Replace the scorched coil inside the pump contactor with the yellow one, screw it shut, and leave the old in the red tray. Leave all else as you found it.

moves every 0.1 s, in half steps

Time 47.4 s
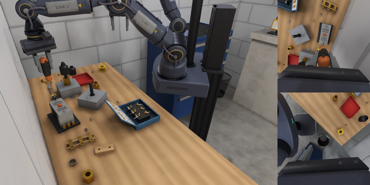C532 R471575545500600500401500515076e530503596 L404586427500600500424500435033e478523452

L502506502500524502500
hold
hold
L502506500500452500500
L504508498500404500500
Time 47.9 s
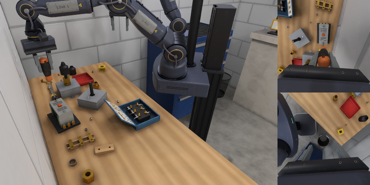C532 R471575546500600500401500515076e529503596 L404586427500600500425500434033e478523452

L506508498500388500500
L506508498500386500500
L506508500500384500500
L504508500500384498500
L504508500500386498500
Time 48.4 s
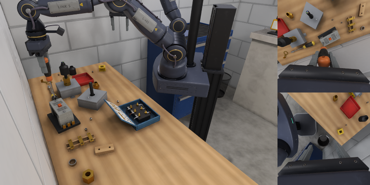C532 R471575546500600500401500515076e529503596 L404586427500600500520500402033e478522455

L506508502500386500500e490506521
L506508502500388500500e492506523
L506508504500386500500e489506519
L504508504500384500500e491506517
L504508504500386500500e491508517
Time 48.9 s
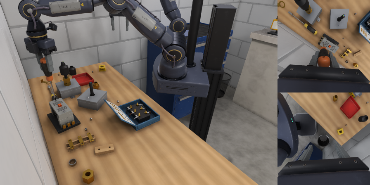C532 R471575546500600500401500515076e529503596 L405586427500600499595500469033e476523460

L504508504502386500500e491510517
L502508504502384500500
L502506504500386500500
L502506504500402500500
L502496502500478500500
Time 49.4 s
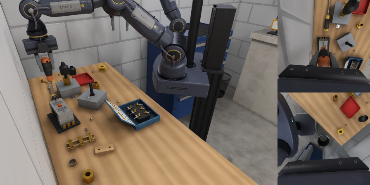C532 R471575546500600500401500515076e529503596 L405586428500600500578500563033e475525464

L502486500500562500500
L502486498502602500500
L504490498502610500500
L502496498500610500500
L500498498500610502500e501498490
